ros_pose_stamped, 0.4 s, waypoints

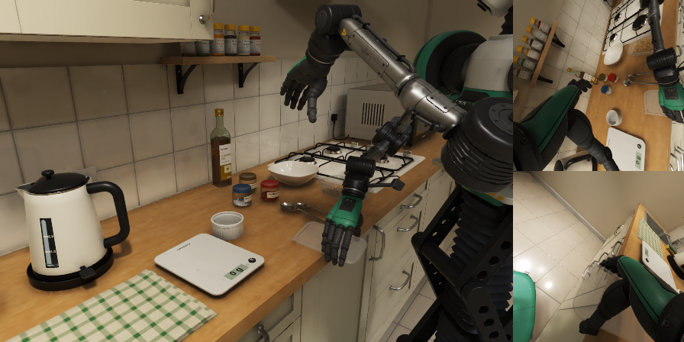R 319 -25 907, -1 1 -100, 61 79 1, 96, tips 16 -20 118, 21 110 122, 4 106 124, -13 108 121, -28 102 104. L 449 -19 1252, 26 -1 -97, 0 100 -1, 96, tips 15 36 106, 21 -129 107, 4 -130 108, -13 -131 105, -31 -125 84. Camera 603 745 1385, -6 -95 -32, -100 7 -1
right_pose: {position: {x: 0.3189, y: -0.0253, z: 0.9072}, orientation: {x: -0.322, y: -0.947, z: -0.005, w: 0.005}}
right_gripper: {position: 0.0960}
right_thumb: {thumb_x: 0.0159, thumb_y: -0.0202, thumb_z: 0.1177}
right_index: {index_x: 0.0212, index_y: 0.1096, index_z: 0.1224}
right_middle: {middle_x: 0.0040, middle_y: 0.1062, middle_z: 0.1242}
right_ring: {ring_x: -0.0126, ring_y: 0.1079, ring_z: 0.1213}
right_little: {little_x: -0.0277, little_y: 0.1018, little_z: 0.1035}
left_pose: {position: {x: 0.4488, y: -0.0191, z: 1.2516}, orientation: {x: 0.000, y: 0.991, z: -0.003, w: 0.131}}
left_gripper: {position: 0.0960}
left_thumb: {thumb_x: 0.0151, thumb_y: 0.0362, thumb_z: 0.1061}
left_index: {index_x: 0.0211, index_y: -0.1294, index_z: 0.1070}
left_middle: {middle_x: 0.0039, middle_y: -0.1301, middle_z: 0.1084}
left_ring: {ring_x: -0.0127, ring_y: -0.1306, ring_z: 0.1045}
left_little: {little_x: -0.0307, little_y: -0.1249, little_z: 0.0835}

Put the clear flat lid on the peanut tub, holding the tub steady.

right_pose: {position: {x: 0.3246, y: -0.0410, z: 0.9466}, orientation: {x: -0.322, y: -0.947, z: -0.005, w: 0.005}}
right_thumb: {thumb_x: 0.0139, thumb_y: -0.0202, thumb_z: 0.1177}
right_index: {index_x: 0.0210, index_y: 0.1020, index_z: 0.1250}
right_middle: {middle_x: 0.0040, middle_y: 0.1065, middle_z: 0.1240}
right_ring: {ring_x: -0.0126, ring_y: 0.1051, ring_z: 0.1214}
right_little: {little_x: -0.0277, little_y: 0.1016, little_z: 0.1036}
left_pose: {position: {x: 0.4484, y: -0.0190, z: 1.2520}, orientation: {x: 0.000, y: 0.991, z: -0.003, w: 0.131}}
left_thumb: {thumb_x: 0.0158, thumb_y: 0.0368, thumb_z: 0.1068}
left_index: {index_x: 0.0210, index_y: -0.1297, index_z: 0.1064}
left_middle: {middle_x: 0.0039, middle_y: -0.1303, middle_z: 0.1076}
left_ring: {ring_x: -0.0126, ring_y: -0.1303, ring_z: 0.1049}
left_little: {little_x: -0.0308, little_y: -0.1255, little_z: 0.0828}
